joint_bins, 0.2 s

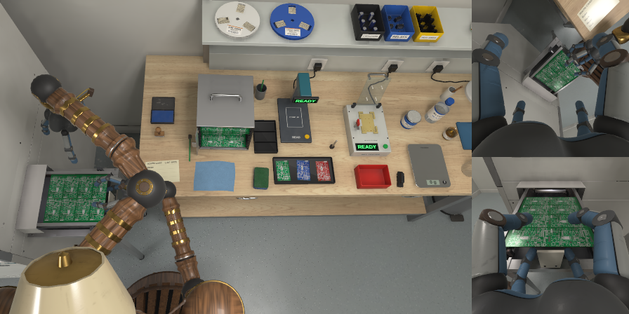R joints -56 7 39 97 66 -78 62, 547 208 35, 0 96 -28, 71 -20 -68, 100, tips 0 -60 179, 59 0 179, 0 59 178, -60 0 178. L joints -47 96 81 98 -97 -99 39, 704 235 337, 0 0 -100, 0 -100 0, 195, tips 0 110 179, 110 0 179, 0 -110 179, -110 0 179. Torso joints 428. Camera 101 -229 1574, 38 -8 -92, -3 -100 7

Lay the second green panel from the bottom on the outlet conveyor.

129 127 129 130 129 126 128 130 128 128 128 128 128 128 128 128 128 128 128 128 128 128 128 128 128 128 128 255 128 128 128 128 128 128 128 128 128 128 128 128 128
